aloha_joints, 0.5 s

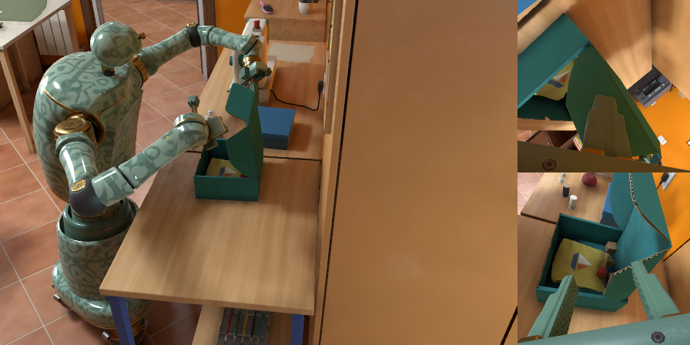R joints 109 65 -69 106 -68 78 -98, 522 -178 285, 9 84 -54, 86 20 47, 56. L joints 126 59 -101 97 153 -65 88, 590 187 218, 18 -75 -64, 61 -42 67, 0. Torso joints 162. Base. Camera 806 -1396 1026, -10 81 -58, 99 13 0
[2.193, 1.031, -1.762, 1.696, 2.672, -1.143, 1.539, 0.00, 1.898, 1.132, -1.203, 1.855, -1.188, 1.363, -1.703, 0.51, 0.162, 0.000, 0.000, 0.000]

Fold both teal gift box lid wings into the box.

[2.191, 1.022, -1.762, 1.728, 2.648, -1.113, 1.556, 0.03, 1.846, 0.903, -1.289, 1.415, -1.131, 1.756, -2.035, 0.51, 0.162, 0.000, 0.000, 0.000]
